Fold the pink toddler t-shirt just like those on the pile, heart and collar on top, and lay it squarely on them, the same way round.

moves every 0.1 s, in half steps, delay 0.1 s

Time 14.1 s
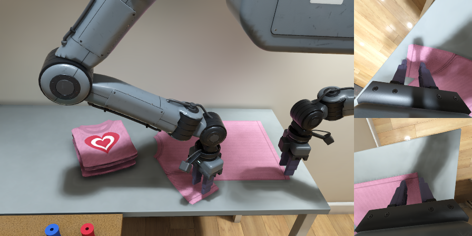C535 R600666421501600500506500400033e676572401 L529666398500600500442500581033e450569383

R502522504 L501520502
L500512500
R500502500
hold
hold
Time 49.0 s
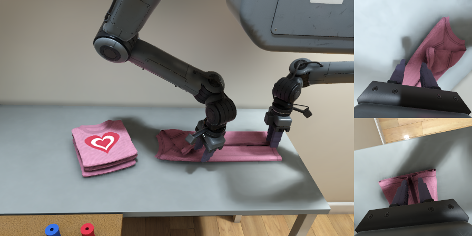C535 R598665455500600494506494400028e663574428 L531662433487596524456472586040e465567433

hold
hold
R500492496502510499500 L495488504497498499472
R500484494503518501500 L489474511495494498500
R497484493503522501500 L484474515495492498500
R498484494504524498500 L483478518497494499500
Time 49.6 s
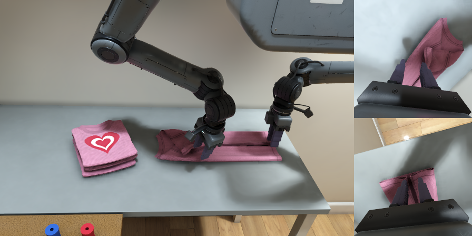C535 R598663454500600495497495400028e665574426 L530659434488597522454475585029e462567429

R499484492504522498500 L483484522497494499500
R499484492502522499500 L480490525496492500500e489492505
R500486494502522499500 L475498534497492499500e485482510
R498486494504522500500 L471502544499492498500e477476512
R497488493504522500500 L463506547499492498500
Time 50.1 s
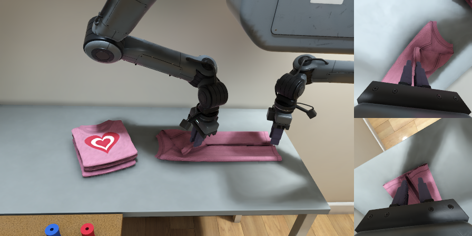C535 R597658452500600498475498403028e666575422 L524656442488598518447478582012e457564430

R499492492502522499514 L465506551499494498500
R500492494500522500500 L469508545499494498500
R500492494500522500500 L475512534499494498500
R499494492498522501500 L485524517500496500500
R497494493499522503500 L493532505500498500500
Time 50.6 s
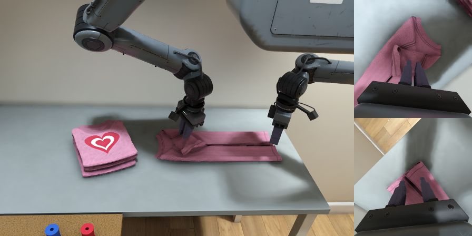C535 R597656450499600500453499412042e665576419 L515660453488598516442480579012e453560431

R499494492499522503500e501502493 L498534501
R499494492500524500500e500502496 L499532498
R498492494500522500500e497504493 L502520495
R498494494498522501500 L504508490
R500496494498522501500 L512504482
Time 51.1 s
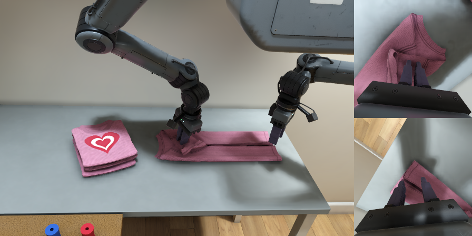C535 R597654448498600499437498422042e665577416 L515666453488598516442480579012e454561431

R500494494498522501500e506498498 L516504476
R501494491499522503500e513490510 L521502472
R500494494501522502500e515488516 L523502471
R500496494500522500500e510490515 L522502469
R499496492498522501500e509490516 L520500470
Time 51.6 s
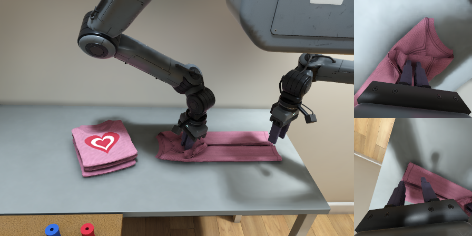C535 R596653446497600499422497438042e667575418 L520667446488598516442480579012e457564429

R497496493498522501500e510490515 L520500475
R500496494498522501500e507494506 L520498475
R500496494499522503500 L517496474
R499496492499524503500 L515496474
R499496492498524501500 L517496478
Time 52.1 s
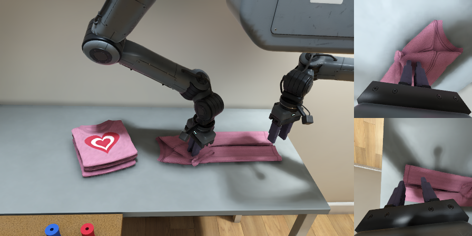C535 R596651444495600499410495456042e669574418 L525666438488598516442480579012e459567427

R498498494498522501500 L517492482
R498498494500522500500 L516488485498506501500
R499498492501522502500 L516486485497512499500
R499498492499522503500 L514480488497514499500e508504503
R500498494498522501500 L515474490496516502500e510508498
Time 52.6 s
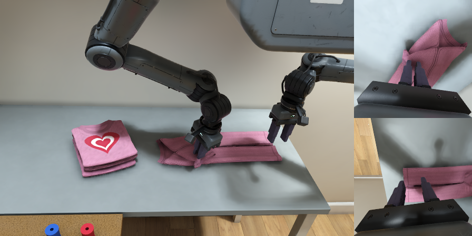C535 R596651442494600499403494477042e670575415 L530663434489598516447481582012e461569426

R498498496500522500500 L516470491496516502500e511512491
R500500494500520500500 L513470490496514500500
R500500494498512501500 L507480497
hold
hold
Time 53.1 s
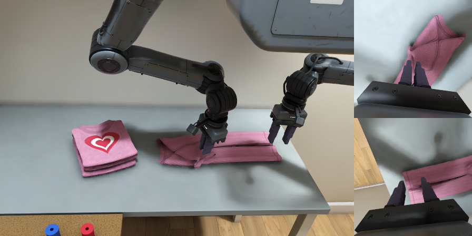C535 R595650441493600499400493493042e669576412 L533657432491599514456483588012e463571424

hold
L479502513495500498500
L457502526491500495500
L446502533491500495500
L454504530491500495500
